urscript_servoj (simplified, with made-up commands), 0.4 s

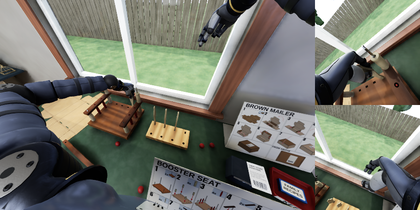R joints 116 9 -87 60 93 -67 57, 645 71 552, -1 39 -92, 99 11 3, 26, tips 15 26 124, 24 67 125, 6 67 125, -10 40 66, -21 39 60. L joints 85 77 -100 101 57 -42 44, 561 433 191, 7 2 -100, -99 -7 -7, 1, tips 15 -38 124, 23 -54 125, 7 -54 125, -10 -43 56, -22 -42 51. Torso joints 727. Base. Head 24 46. Camera 123 33 680, 64 29 -71, 41 -91 0
right: servoj([2.0321, 0.1617, -1.5158, 1.0522, 1.6294, -1.1778, 0.9870])
right: rq_move(186)
right: set_thumb([0.015, 0.026, 0.124])
right: set_index([0.024, 0.067, 0.125])
right: set_middle([0.006, 0.067, 0.125])
right: set_ring([-0.010, 0.040, 0.066])
right: set_little([-0.021, 0.039, 0.060])
left: servoj([1.4864, 1.3485, -1.7473, 1.7617, 1.0031, -0.7348, 0.7666])
left: rq_move(251)
left: set_thumb([0.015, -0.038, 0.124])
left: set_index([0.023, -0.054, 0.125])
left: set_middle([0.007, -0.054, 0.125])
left: set_ring([-0.010, -0.043, 0.056])
left: set_little([-0.022, -0.042, 0.051])
set_torso([0.727])
set_base([0.000, 0.000, 0.0000])
set_head([0.4262, 0.7956])

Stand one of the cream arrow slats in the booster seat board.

right: servoj([2.0324, 0.1606, -1.5155, 1.0500, 1.6299, -1.1784, 0.9859])
right: set_thumb([0.015, 0.025, 0.124])
right: set_middle([0.006, 0.068, 0.125])
left: servoj([1.4867, 1.3479, -1.7460, 1.7620, 1.0063, -0.7384, 0.7637])
left: rq_move(235)
left: set_thumb([0.015, -0.034, 0.124])
left: set_index([0.023, -0.058, 0.125])
left: set_middle([0.007, -0.058, 0.125])
left: set_ring([-0.010, -0.044, 0.056])
left: set_little([-0.022, -0.042, 0.050])
set_base([0.000, 0.000, -0.0005])
